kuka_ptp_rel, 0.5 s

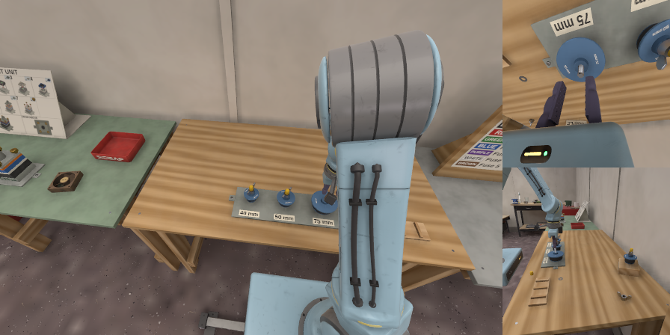R joints -39 25 -47 131 21 42 -40, 422 2 104, 0 1 -100, 5 100 1, 32. Torso joints 509. Base. Camera 16 194 653, 65 8 -75, 12 -99 0

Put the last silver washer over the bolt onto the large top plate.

PTP_REL {A1 19.21, A2 8.11, A3 1.67, A4 -5.22, A5 7.89, A6 1.33, A7 -7.80}
GRIP(31.6)
